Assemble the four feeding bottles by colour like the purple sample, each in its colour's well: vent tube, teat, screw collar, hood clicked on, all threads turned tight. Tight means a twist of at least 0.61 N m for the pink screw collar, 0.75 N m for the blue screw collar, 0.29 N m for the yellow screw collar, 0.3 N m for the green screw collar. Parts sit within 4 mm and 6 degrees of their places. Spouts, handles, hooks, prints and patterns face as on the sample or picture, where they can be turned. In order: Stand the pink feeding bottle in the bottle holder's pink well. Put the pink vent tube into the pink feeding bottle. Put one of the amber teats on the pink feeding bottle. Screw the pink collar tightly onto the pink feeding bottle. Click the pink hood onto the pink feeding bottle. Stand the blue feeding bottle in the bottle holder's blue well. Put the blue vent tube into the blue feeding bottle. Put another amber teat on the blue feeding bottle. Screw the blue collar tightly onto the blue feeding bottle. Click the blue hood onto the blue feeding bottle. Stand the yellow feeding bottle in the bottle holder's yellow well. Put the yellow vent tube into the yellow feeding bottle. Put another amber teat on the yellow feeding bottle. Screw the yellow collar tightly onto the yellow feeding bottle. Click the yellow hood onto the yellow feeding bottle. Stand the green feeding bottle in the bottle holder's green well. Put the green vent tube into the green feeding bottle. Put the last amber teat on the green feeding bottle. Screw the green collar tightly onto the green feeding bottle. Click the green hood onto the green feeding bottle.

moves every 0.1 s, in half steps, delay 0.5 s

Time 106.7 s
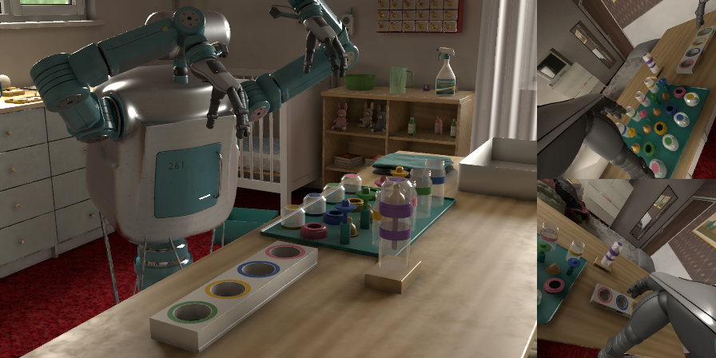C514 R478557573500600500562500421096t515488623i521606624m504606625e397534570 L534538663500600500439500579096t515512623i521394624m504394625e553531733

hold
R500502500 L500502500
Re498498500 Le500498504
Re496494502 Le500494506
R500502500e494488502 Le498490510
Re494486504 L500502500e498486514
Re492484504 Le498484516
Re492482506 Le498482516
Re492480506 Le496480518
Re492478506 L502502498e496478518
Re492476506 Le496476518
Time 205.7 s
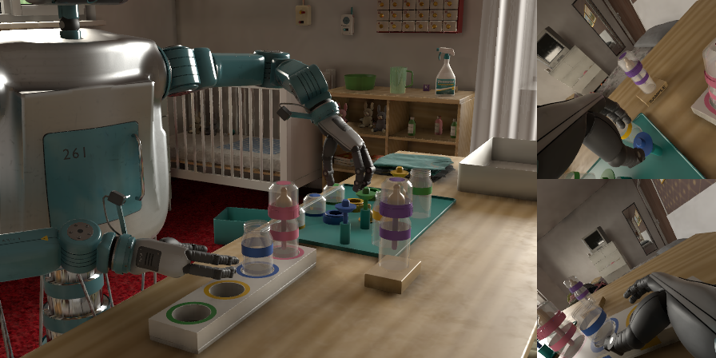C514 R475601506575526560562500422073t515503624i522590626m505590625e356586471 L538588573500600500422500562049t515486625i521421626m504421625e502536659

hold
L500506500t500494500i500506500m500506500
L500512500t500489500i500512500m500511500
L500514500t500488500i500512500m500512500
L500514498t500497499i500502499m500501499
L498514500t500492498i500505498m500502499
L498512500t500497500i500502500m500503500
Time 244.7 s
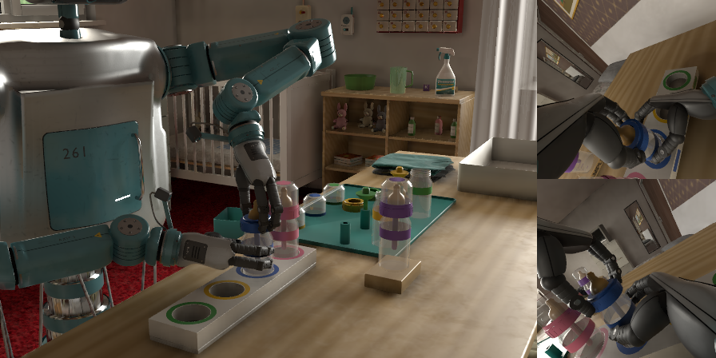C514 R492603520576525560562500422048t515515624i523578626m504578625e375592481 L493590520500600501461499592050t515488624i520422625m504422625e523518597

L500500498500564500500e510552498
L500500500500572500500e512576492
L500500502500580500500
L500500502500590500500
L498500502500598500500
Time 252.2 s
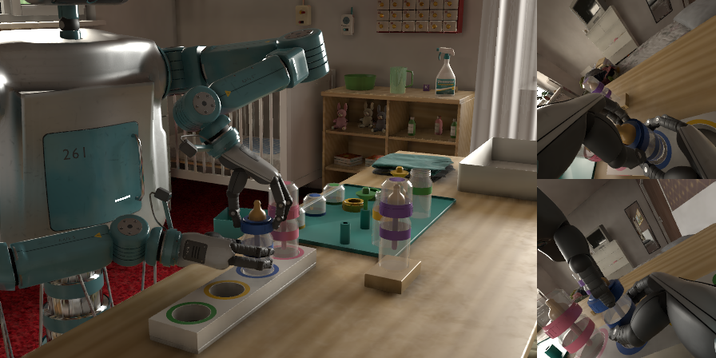C514 R492603519576525560562500422048t515515624i521578625m504578625e375592481 L493590520500600500401500513050t516488624i521422625m504423625e516522572

L496502502500604502500
L496502502500590502500e501482554
L498502502500576502500
Re502500502 L498502500500568502500e494470506
L500502500500566500500e500494502
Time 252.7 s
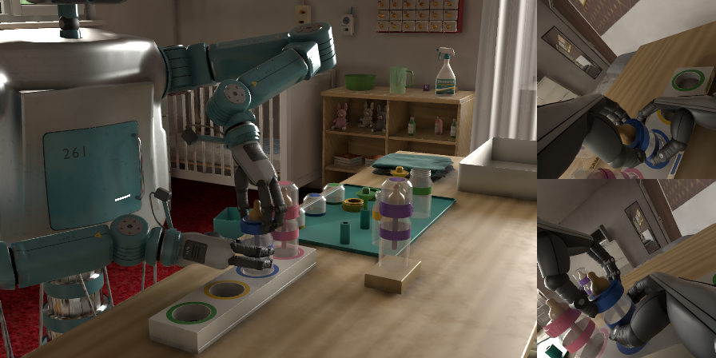C514 R492603520576525560562500422048t515515624i521578625m504578625e374592481 L493590520500600501448499586050t516488625i522422625m504423625e523520594

L500500500500564500500e506528502
L498500502500564500500e510554502
L498500502500568500500e508560490
L498500502500582500500
L500502502500596500500
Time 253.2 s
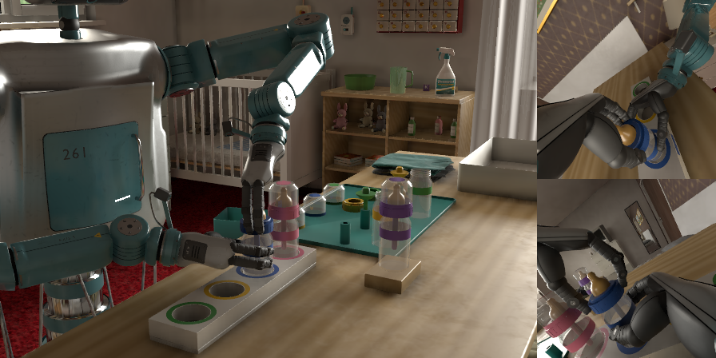C514 R492603520576525560562500422048t514515624i521578625m504578625e375592481 L493590520500600501520499598050t516488625i522422625m503423625e523516606

L500502502500606502500t501461489
L498500502500608502500
L498500504500590500500t494461489m502512497
L498500504500568500500
Rt502548483i500472492m501487498 L500500506500540498500t486462489i501527493e491496464
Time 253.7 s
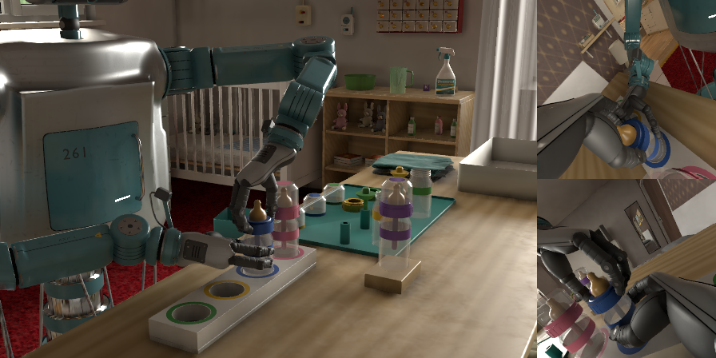C514 R492603520576526560562500422048t514515624i521578625m504578625e375592481 L493590520500600501576499565050t517488625i521422625m503423625e524527603

Lt483462489
hold
Lt480462489
L502502504t487468493i502521496m502507498
Lt494490499i501507499m501502499
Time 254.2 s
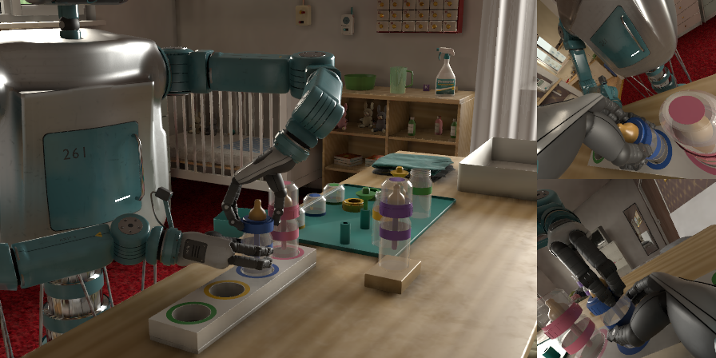C514 R492603520577526558561499420048t516513625i521575625m504576623e375593482 L492590520498600500600502497048t529487624i519422625m503427625e522533586

L502504506t500501500i500499500m500499500
Lt499502500i500499500m500499500
L502502504t498502500i500499500m500498500
L502490502t498502500i500499500m500497500
L502474502t496505500i501495500m501493500
L504452506t492508500i502490500m501486500
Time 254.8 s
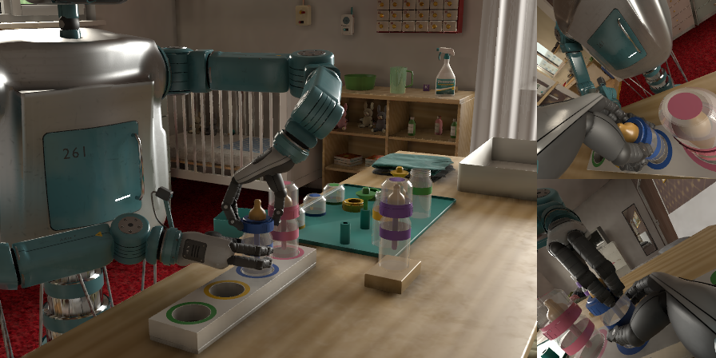C514 R492603520578526558560500420048t516513625i522575625m504576624e375593483 L492590520499600500600501496048t530487624i518422625m502426625e522532585

L506438514500498500500t490507500m502487500
Rm500485496 L513432538500490500500t491503500i502496500m501492500e509462546
L523436565500482500500t494500500m501499500
L530458587500474500500t496499500
L532480599502466500500
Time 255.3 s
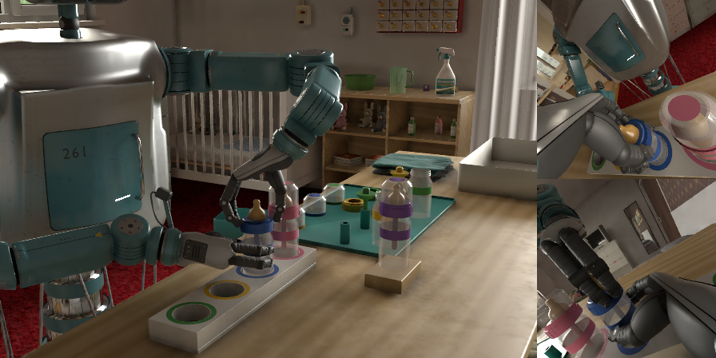C514 R492603520576526560562500421048t514514625i523577625m505577625e375592482 L492588521499600500600501493056t529491624i518418625m502422625e522531584

Rt505548483i498471491 L534498601502464500500
L532508601502464500500
L532518601502464500500
L534522601500464500500
R500500500500500500500 L534524599500464500500
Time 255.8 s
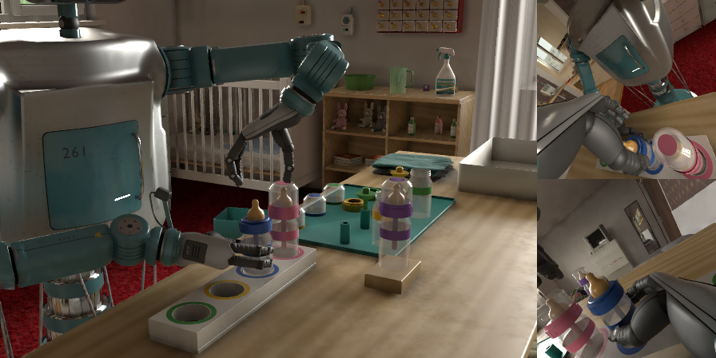C514 R492603519576526560562500422048t514514625i523577625m505578625e374592481 L497572533500600499600500505071t517496624i521410625m504410625e524524601

L532526599502466500500
L532526599502466500500
L534526599500466500500e428520588
L532528599500464500500e426522580
L532530599502464500500e426524568
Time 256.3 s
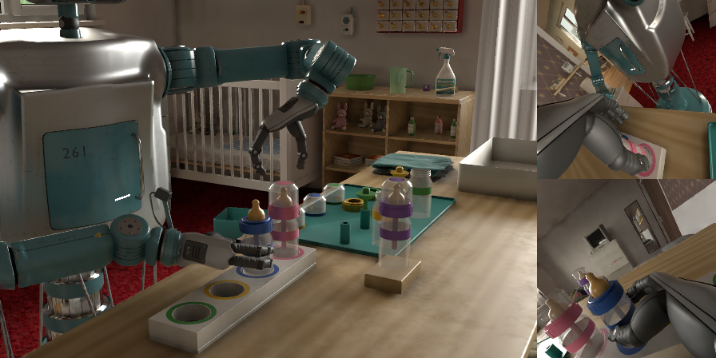C514 R492603519575526560562500422048t514514625i523577625m505577625e374592481 L505575560500600500593500538070t516496624i521410625m504411625e518529636

Rt506548482 L532530597502466500500
L532532597500466500500
L532536597502466500500
L530540595502468500500
L528544587500472500500
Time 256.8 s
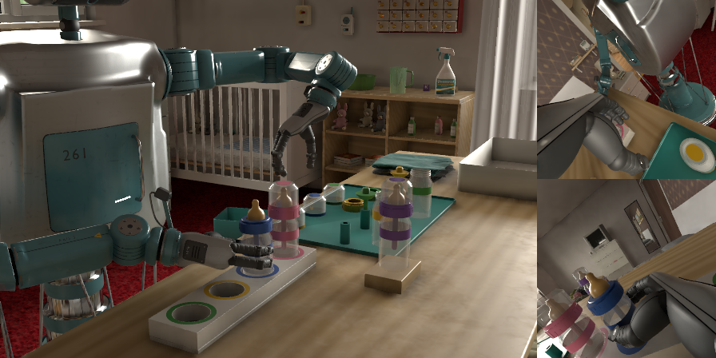C514 R492603519575526561563501422048t514514625i523577625m505578625e375593480 L514582587500600500576500565070t516496624i521410625m504411625e500534661

L524548575500476500500e470508513
L519546554502484500500e480514508
L511540534e494508502
L506532518502498498500e500502500
L504522508e500500500
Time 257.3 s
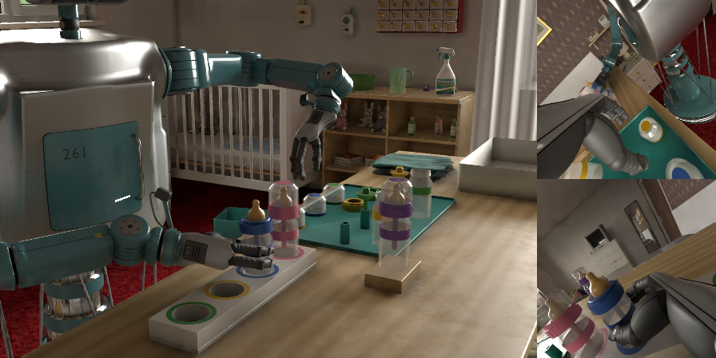C514 R492603519575526560562500422048t515514625i523577625m505578625e375592481 L522591613500600500552500586070t516496624i521410625m504411625e482537673

L502510502
hold
Rt507547483 L500500498
hold
hold
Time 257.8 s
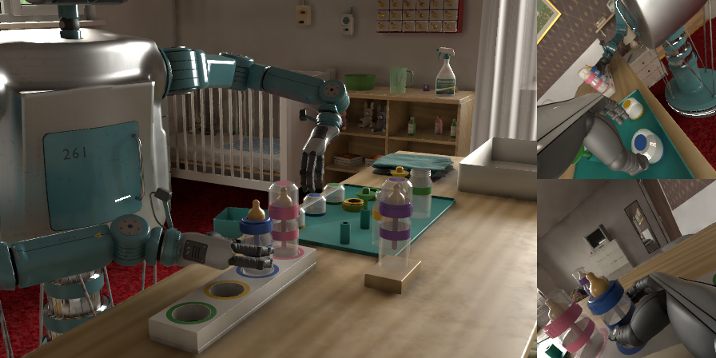C514 R492603519575526560562500422048t515514625i523577625m505578625e375592481 L526602626500600500541500591070t516496624i521410625m504411625e478539675

hold
L498516500
L498530500
L500536500
L500534500
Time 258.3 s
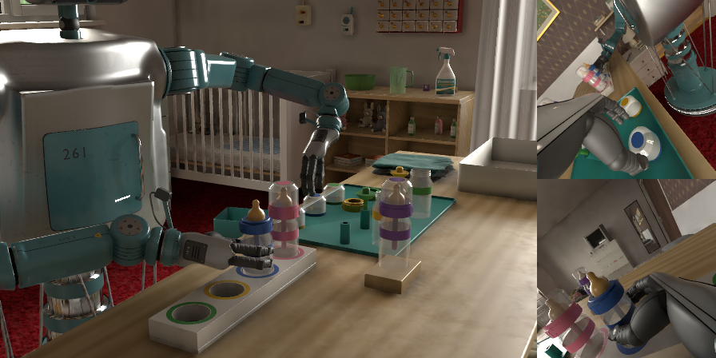C514 R492603519575526560562500422048t516514625i523577625m505578625e375592481 L527604626500600501540500591070t516496624i521410625m504411625e478539675

L500528500
L500522500
L500512500
hold
hold
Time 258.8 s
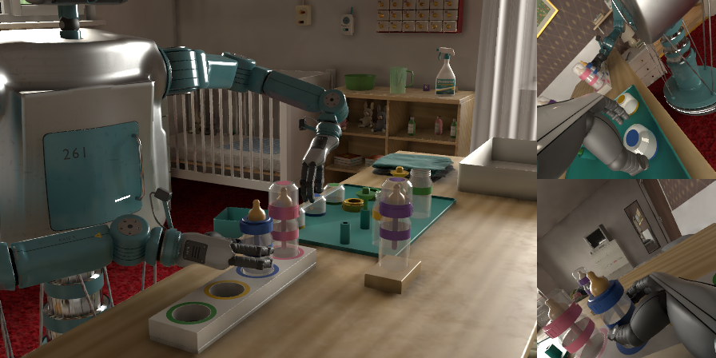C514 R492603519575526560562500422048t516514625i523577625m505578625e375592481 L527609626500600501540500591070t516496624i521410625m504411625e479540674

hold
hold
Rt504542486i497473493m500487497 Lt499493500i500505500m500505500
Rt504538489i498476494m500488497
Rt504536490i498478494m500489497 Lt499493500i500505500m500505500
Rt503533491i499479495m500490498 Lt500495500i500505500m500505500
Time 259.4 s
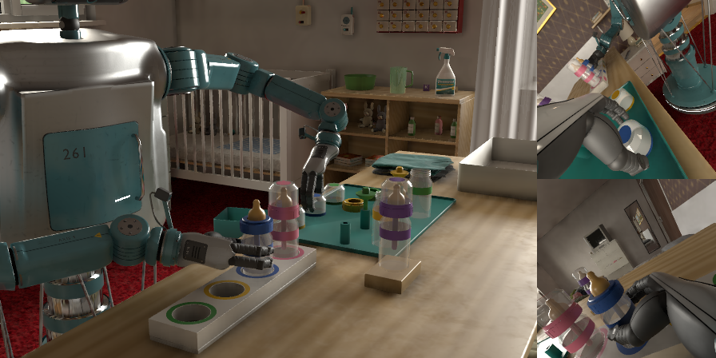C514 R492603519575526560562500422048t516514625i523577625m505578625e375592481 L527613626500600501540500591070t516496624i521410625m504411625e480540674

Rt503532492i499480495 Lt500495500i500505500m500505500
Rt502530493i500480496m500490498 Lt500495500i501505500m500505500
Rt502529493 Lt500501500i501505500m500505500
Rm500491498 Lt500496500i500502500m500501500
Ri499481496 Lt501485498i499508499m500503499
Rt501528494 Lt502474496i499513498m500505499
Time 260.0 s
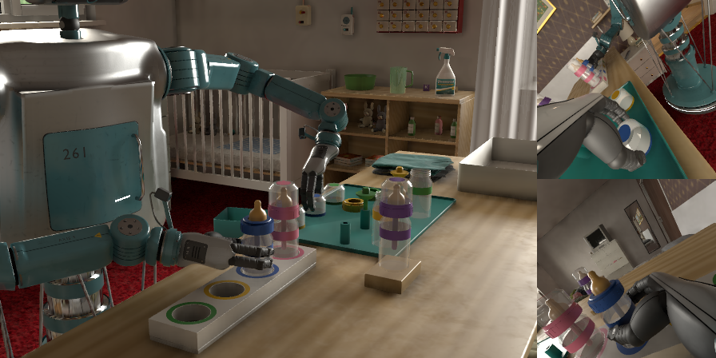C514 R492603519575526560562500422049t517515625i521578625m504578625e375592481 L526613626500600501540499591057t515488624i521416625m504417625e480540674

L500494500t502473495i500516497m500508498
L498482498t502474495i500518497m500511498
L496466490
L494450480t502475494i499518497
L489438464t502474494e492496504
